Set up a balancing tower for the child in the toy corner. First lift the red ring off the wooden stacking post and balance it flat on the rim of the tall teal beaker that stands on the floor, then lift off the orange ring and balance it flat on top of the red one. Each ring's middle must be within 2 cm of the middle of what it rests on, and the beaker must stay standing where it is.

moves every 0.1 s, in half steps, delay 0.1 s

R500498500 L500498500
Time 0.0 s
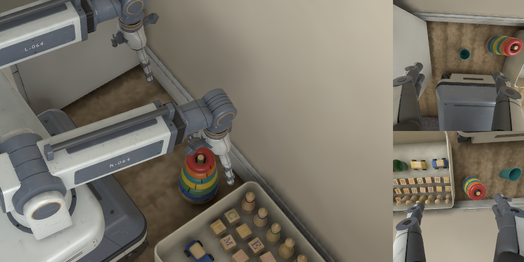C560 R519868440499600500440500580126t500425646i512574647m488574647e498803428 L468860509500600500559500419126t500575645i512426647m488426647e445797498

R499498502501504503500 L502498501
R498498504502510505500 L505498504
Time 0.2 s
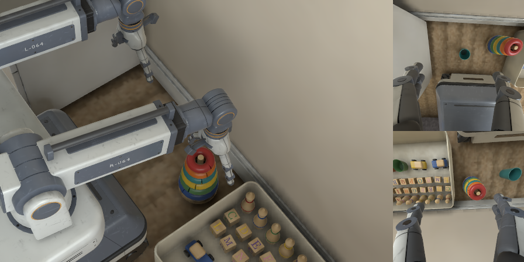C560 R519869440499600500440500580126t500425646i512574647m488574647e498803428 L468860509500600500559500419126t500575645i512426647m488426647e446797498

R499500506503518508500 L505498504
R500500509506526511500
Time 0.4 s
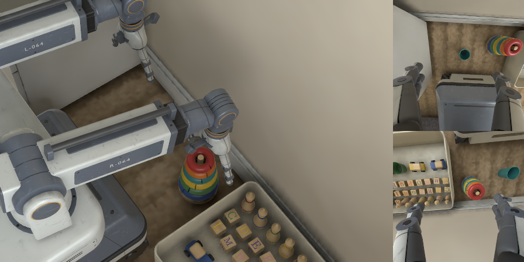C560 R519869440497600500444498583126t500425646i512574647m488574647e499803428 L469860510500600500559500419126t500575645i512426647m488426647e446797498

R499502511507530514500
R499502513508534517500
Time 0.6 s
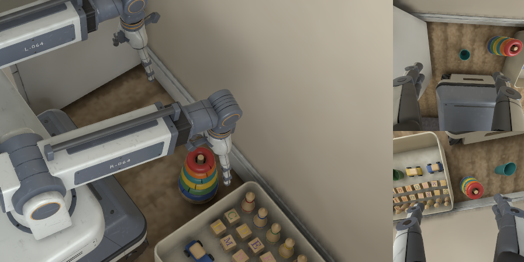C560 R519869442491600504455493589126t500425646i512574647m488574647e502804428 L469860510500600500559500419126t500575645i512426647m488426647e446797498

R499502513508534517500
R499500513508534517500
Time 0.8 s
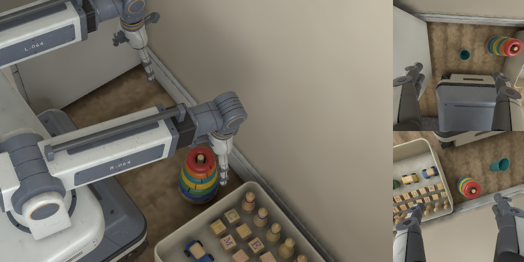C560 R518869443487599507464489593126t500425646i512574647m488574647e503804428 L469860510500600500559500419126t500575645i512426647m488426647e446797498

R499500513508534517500
R499502513508534517500
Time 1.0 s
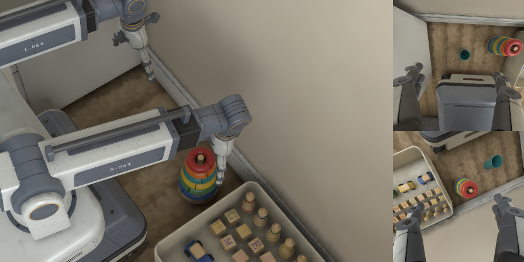C560 R518870445482598512479484596126t500425646i512574647m488574647e507805427 L469860510500600500559500419126t500575645i512426647m488426647e446797498

R499502513508534517500
R499502513506534516500
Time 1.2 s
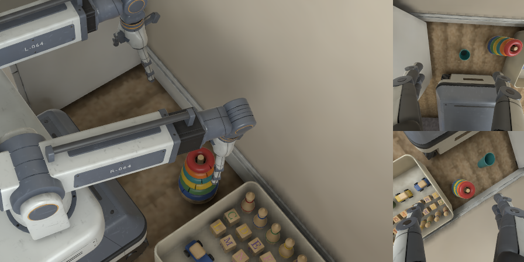C560 R518870446478596516488482598126t500425646i512574647m488574647e508806426 L469860510500600500559500419126t500575645i512426647m488426647e446797498

R499502513506534516500
R499502513508534517500
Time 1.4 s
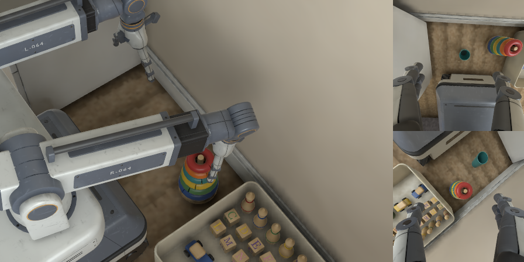C560 R518870447475595520501480598126t500425646i512574647m488574647e510807425 L469860510500600500559500419126t500575645i512426647m488426647e446797498

R499502513508534517500
R499502511508534517500
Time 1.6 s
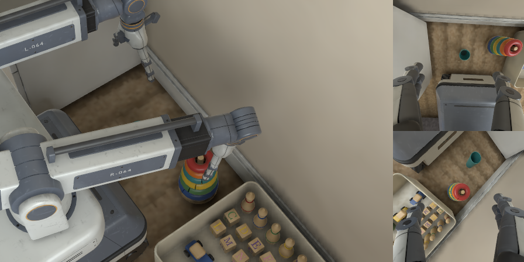C560 R518871449472593526514477596126t500425646i512574647m488574647e511808424 L469860510500600500559500419126t500575645i512426647m488426647e446797498

R498502510508534517500
R497502512508534517500
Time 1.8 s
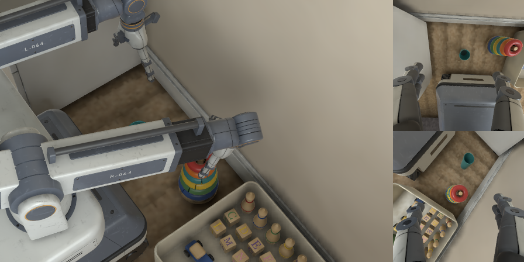C560 R517871450470590533530476592126t500425646i512574647m488574647e513811422 L469860510500600500559500419126t500575645i512426647m488426647e446797498

R497502512508534517500
R499502513508534517500
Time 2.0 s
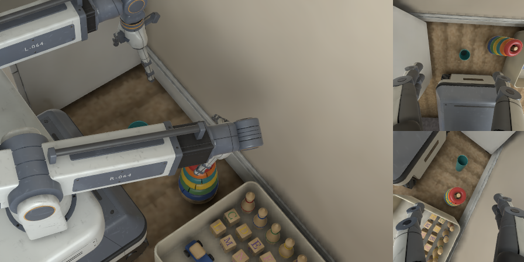C560 R517871451469588537540476589126t500425646i512574647m488574647e513811421 L469860510500600500559500419126t500575645i512426647m488426647e446797498

R497502512508534517500
R497502512506534516500
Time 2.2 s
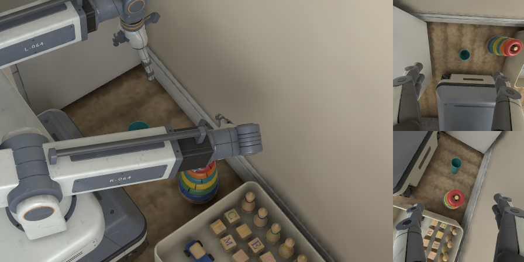C560 R517872453469584545554477581126t500425646i512574647m488574647e513814418 L469860510500600500559500419126t500575645i512426647m488426647e446797498

R497502512506534516500
R497502512508534517500
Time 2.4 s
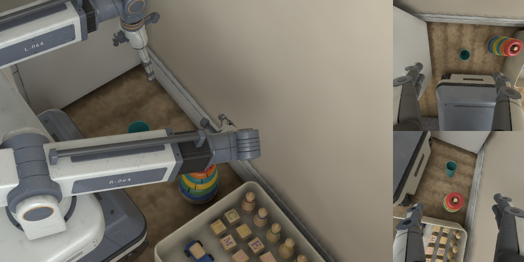C560 R517872454470581550565479573126t500425646i512574647m488574647e512815417 L469860510500600500559500419126t500575645i512426647m488426647e446797498

R497502512508534517500
R497502512508536517500
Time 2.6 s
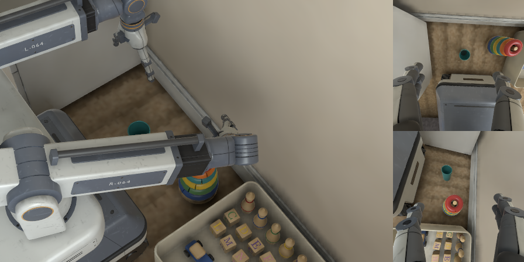C560 R516872455471579554572481567126t500425646i512574647m488574647e512816416 L469860510500600500559500419126t500575645i512426647m488426647e446797498

R496502514508536517500
R496502514508534517500
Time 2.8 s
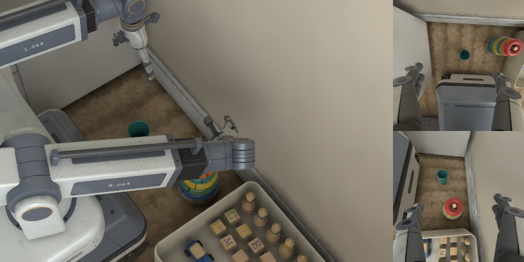C560 R516873457474576560581484556126t500425646i512574647m488574647e510818414 L469860510500600500559500419126t500575645i512426647m488426647e446797498

R497502512506534516500
R497502512506534516500
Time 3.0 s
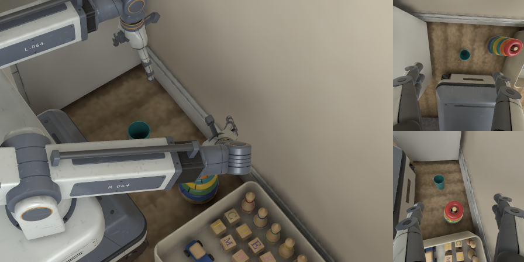C560 R516873458476573564588488546126t500425646i512574647m488574647e508820413 L469860510500600500559500419126t500575645i512426647m488426647e446797498

R497502512507532514500
R497502512507530514500
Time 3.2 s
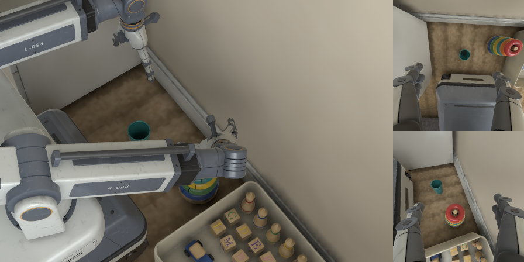C560 R516874460480571568593492535126t500425646i512574647m488574647e506821412 L469860510500600500559500419126t500575645i512426647m488426647e446797498

R496502509506526511500
R497500507505520509500
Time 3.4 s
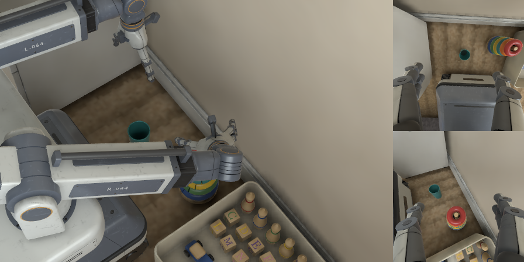C560 R516874461485568572597497523126t500425646i512574647m488574647e503823411 L469860510500600500559500419126t500575645i512426647m488426647e446797498

R497498505504514506500
R498498504503508503500
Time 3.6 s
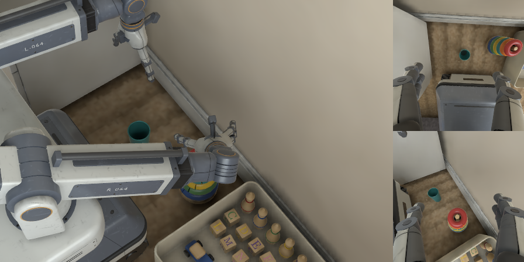C560 R516874462487567573598499519126t500425646i512574647m488574647e502823411 L469860510500600500559500419126t500575645i512426647m488426647e446797498

hold
hold
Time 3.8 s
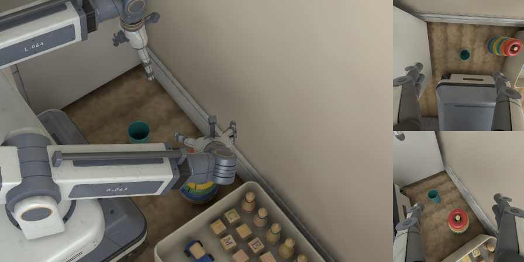C560 R515874462488566574599500516126t500425646i512574647m488574647e501824411 L469860510500600500559500419126t500575645i512426647m488426647e446797498

R500498500500500500500
hold
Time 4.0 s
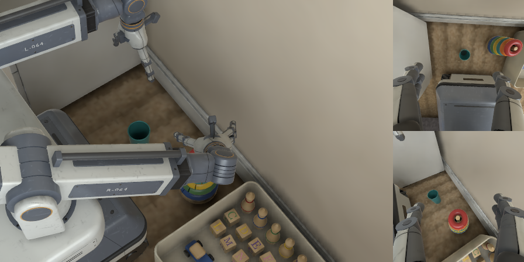C560 R515874462488566574599500516126t500425646i512574647m488574647e501824411 L469860510500600500559500419126t500575645i512426647m488426647e446797498

hold
L498496499
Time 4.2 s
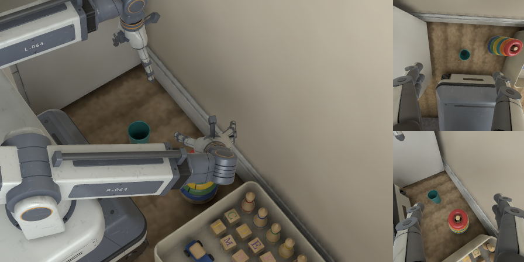C560 R515874462488566574599500516126t500425646i512574647m488574647e501824411 L469860510500600500559500419126t500575645i512426647m488426647e446797498

hold
hold
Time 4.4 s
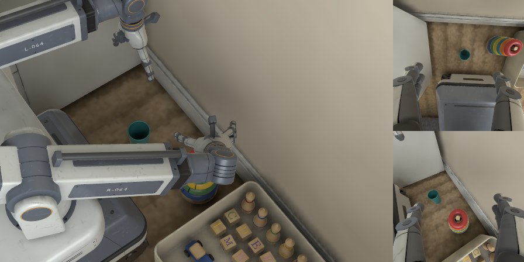C560 R515874462488566574599500516126t500425646i512574647m488574647e501824411 L469860510500600500559500419126t500575645i512426647m488426647e446797498

hold
hold
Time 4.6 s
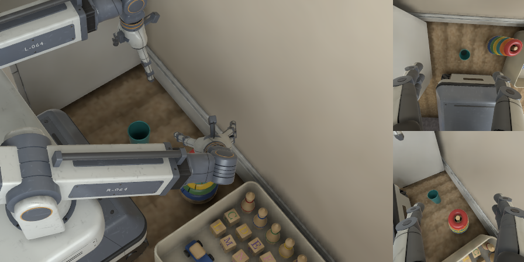C560 R515874462488566574599500516126t500425646i512574647m488574647e501824411 L469860510500600500559500419126t500575645i512426647m488426647e446797498

R500502500 L500496500
R500508500e500510500 Le500500500
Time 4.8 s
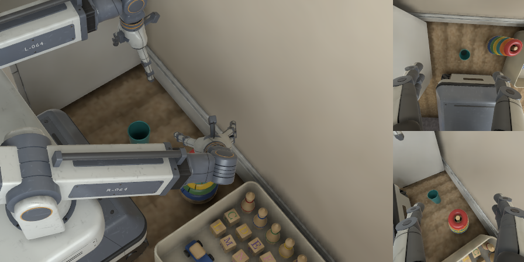C560 R515874462488566574599500516126t500425646i512574647m488574647e501824411 L469860510500600500559500419126t500575645i512426647m488426647e446797498

R500516500e500518500 Le500504500
R500522500e500524500 Le500508500
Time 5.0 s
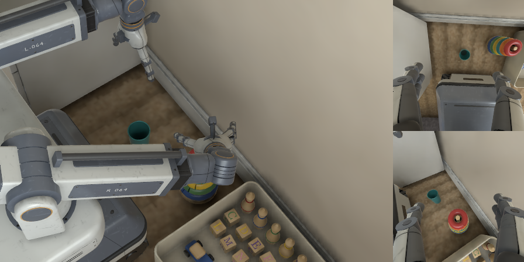C560 R515876462488566574599500516126t500425646i512574647m488574647e501825411 L469860510500600500559500419126t500575645i512426647m488426647e446797498

R498526499e497530501 Le500506500
R498530499e497534501 Le500506500
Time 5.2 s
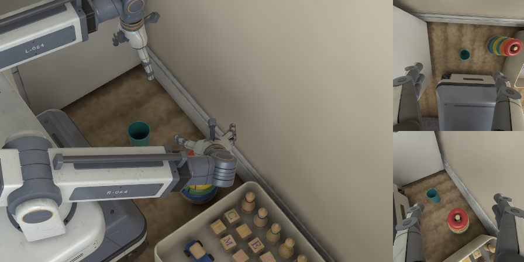C560 R516878462488566574599500516126t500425646i512574647m488574647e501827411 L469860510500600500559500419126t500575645i512426647m488426647e446797498

R500536500e500538500 L500496500e500508500
R500540500e500542500 Le500508500
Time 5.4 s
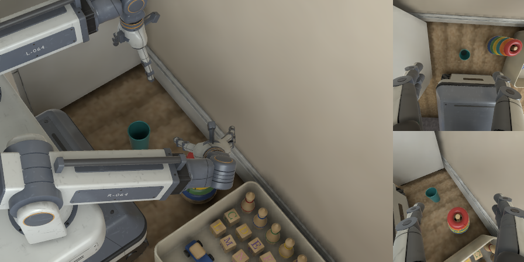C560 R515882462488566574599500516126t500425646i512574647m488574647e501830411 L469860510500600500559500419126t500575645i512426647m488426647e446798498

R500542500e500542500 Le501510498
R500542500e500542500 Le500510500
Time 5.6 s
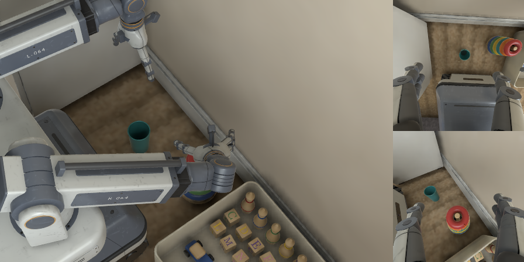C560 R515886462488566574599500516126t500425646i512574647m488574647e501835411 L469860510500600500559500419126t500575645i512426647m488426647e446799498

R500540500e500540500 Le500510500
R498538499e499540502 Le500510500
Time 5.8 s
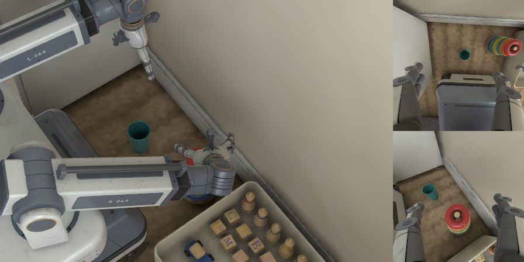C560 R516891462488566574599500516126t500425646i512574647m488574647e501839411 L469860510500600500559500419126t500575645i512426647m488426647e446800498

R498536499e497540501 Le500512500
R500532500e497536501 L498498499e500512500
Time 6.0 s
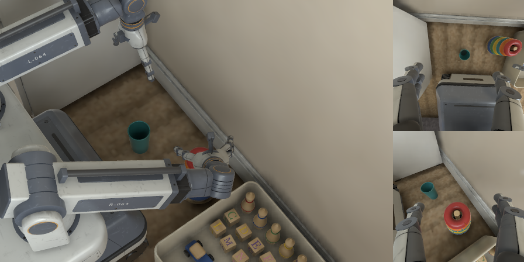C560 R515895462488566574599500516126t500425646i512574647m488574647e501843411 L469860510500600500559500419126t500575645i512426647m488426647e446801498

R500528500e500530500 Le500510500
R500522500e500524500 L500500500e502508501
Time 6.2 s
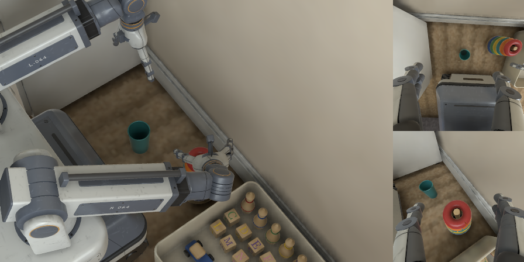C560 R515898462488566574599500516126t500425646i512574647m488574647e501847411 L469859510500600500559500419126t500575645i512426647m488426647e446802498

R500516500e500518500 Le502506501
R500508500e500510500 Le500504500
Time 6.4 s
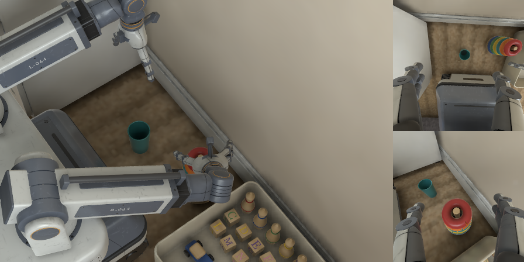C560 R515901462488566574599500516126t500425646i512574647m488574647e501850411 L469860510500600500559500419126t500575645i512426647m488426647e446803498

hold
hold
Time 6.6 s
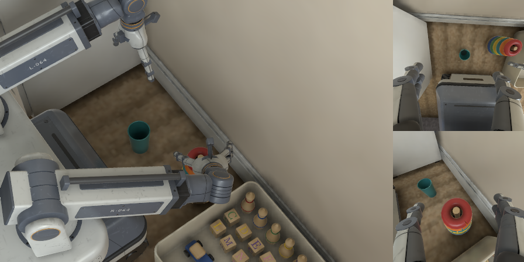C560 R515902462488566574599500516126t500425646i512574647m488574647e501851411 L469860510500600500559500419126t500575645i512426647m488426647e447803498

hold
hold
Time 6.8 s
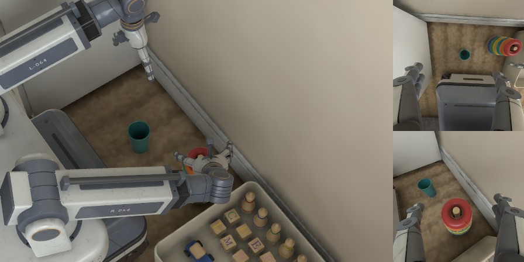C560 R515902462488566574599500516126t500425646i512574647m488574647e501851411 L469860510500600500559500419126t500575645i512426647m488426647e447803498

R498516499t500502500i500498500m500498500
R496534500t500511500i500489500m500489500
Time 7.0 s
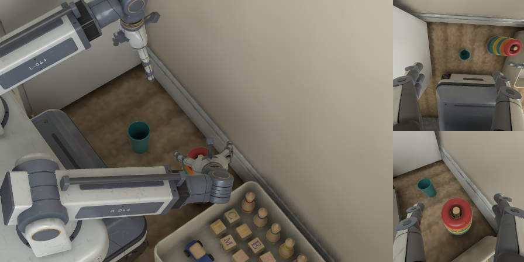C560 R515902462488566574599500516126t500425646i512574647m488574647e501851411 L469860510500600500559500419126t500575645i512426647m488426647e447803498

R494552499t500512500i500488500m500488500
R492556498t500511500i500489500m500489500
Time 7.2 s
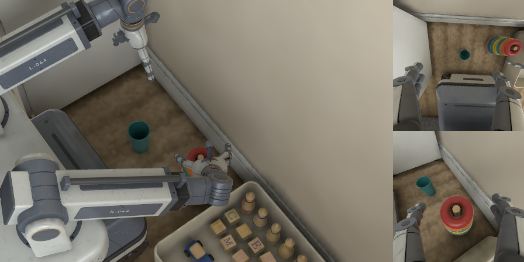C560 R515906462488566574599500516119t500431646i512567647m488567647e501854411 L469860510500600500559500419126t500575645i512426647m488426647e447803498

R496546498497502501500t500508499i500490499m500490499
R498530499t500506500i500489500m500489500
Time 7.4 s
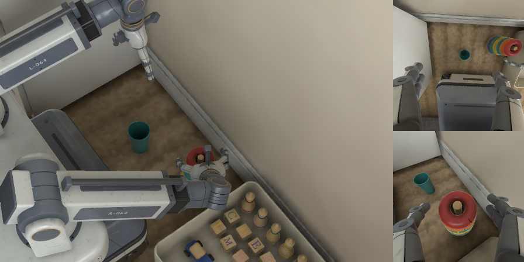C560 R514912462488566574599500516106t500438646i512561647m488561647e501859411 L469860510500600500559500419126t500575645i512426647m488426647e447803498

R500514500t500505500i500489500m500489500
Rt500506500i500488500m500488500
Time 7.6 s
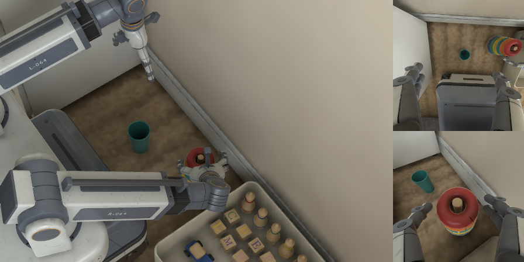C560 R514915462488566574599500515095t500442646i512554647m488554647e501861411 L469860510500600500559500419126t500575645i512426647m488426647e447803498

Rt500507500i500489500m500489500
Rt500508500i500489500m500489500
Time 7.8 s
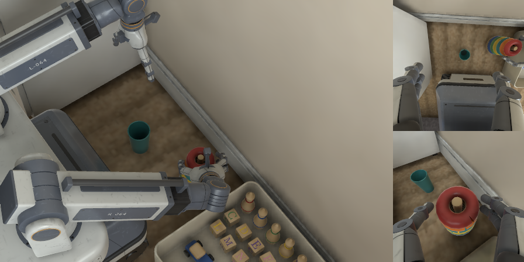C560 R514915462488567574599500515086t500445646i512547647m488547647e501862411 L469860510500600500559500419126t500575645i512426647m488426647e447803498

Rt500508500i500495500m500495500
Rt500499500i500495500m500501500
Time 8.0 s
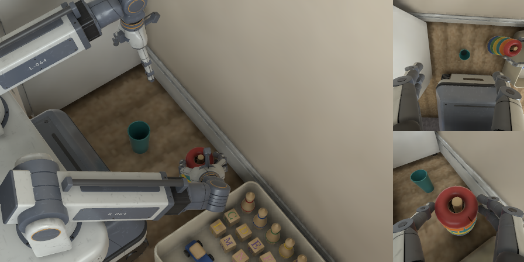C560 R514915462488567574599500515077t500448646i512542647m488543647e501862411 L469860510500600500559500419126t500575645i512426647m488426647e447803498

Rt500501500i500499500m500498500
Rt500505500i500495499m500494499
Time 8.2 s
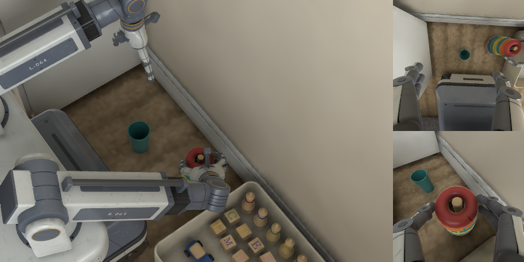C560 R514915462488567574599500515077t500448646i512541647m488544647e501862411 L469860510500600500559500419126t500575645i512426647m488426647e447803498

Rt500510500i500493499m500490499
Rt500511500i500492499
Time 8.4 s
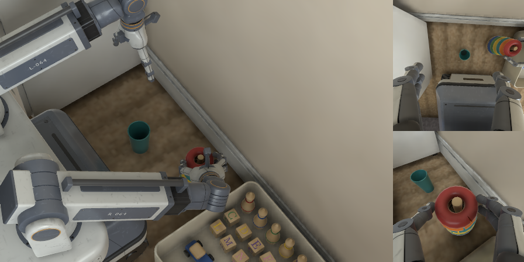C560 R514915462488567574599500515076t500449646i512540647m488543647e501862411 L469860510500600500559500419126t500575645i512426647m488426647e447803498

Rt500513499i500490499m500488499
hold
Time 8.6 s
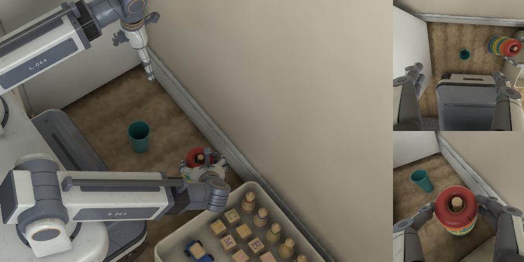C560 R514915462488567574599500515074t500450646i512540646m488542646e501862411 L469860510500600500559500419126t500575645i512426647m488426647e447803498

Ri500489499
hold
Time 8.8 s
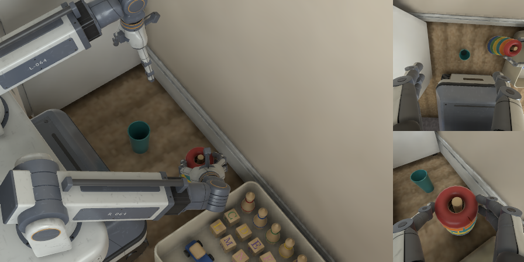C560 R514915462488567574599500515074t500450645i512540646m488542646e501862411 L469860510500600500559500419126t500575645i512426647m488426647e447803498

Rt500513500
R498496499
